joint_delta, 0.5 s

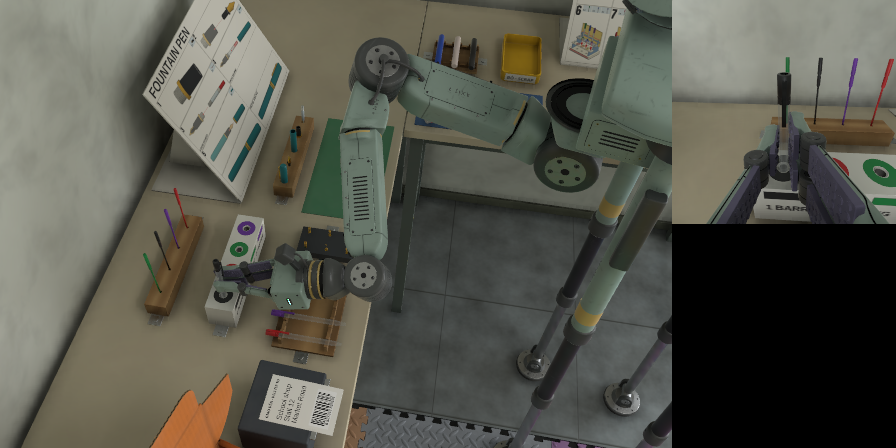R joints 0 107 -110 118 -158 94 116, 701 409 879, 94 24 -22, 25 -97 0, 8. Torso joints 570. Camera 273 958 1865, 24 -58 -78, -93 -38 0

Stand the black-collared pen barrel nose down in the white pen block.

R494486485496483504509518
